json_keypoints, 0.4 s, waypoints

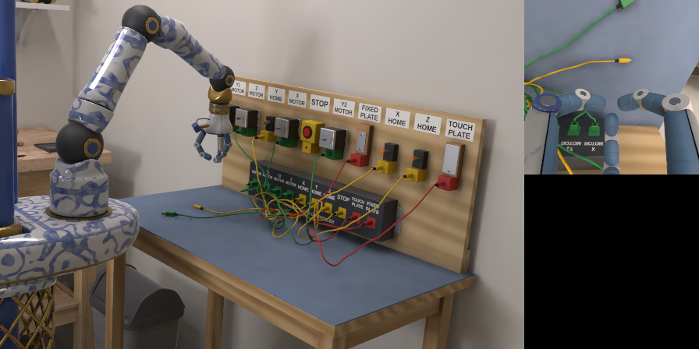R 535 75 160, 3 9 -99, 36 93 10, 17, tips 0 -16 132, 14 9 133, -14 8 132. Base. Camera -685 -1463 582, 66 72 -23, 74 -66 7
{"arm": {"points": [530.7, 63.8, 279.5, 528.3, 58.0, 158.2, 541.4, 92.3, 162.0], "thumb": [0.0, -16.2, 132.4], "index": [14.3, 8.5, 132.6], "middle": [-14.4, 8.2, 132.4]}, "base": [0.0, 0.0, 0.000]}

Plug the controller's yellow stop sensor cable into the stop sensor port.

{"arm": {"points": [529.8, 80.9, 220.6, 530.9, 65.6, 100.2, 526.9, 102.4, 101.2], "thumb": [0.0, -16.1, 132.3], "index": [14.2, 8.4, 132.7], "middle": [-14.6, 8.3, 132.6]}}
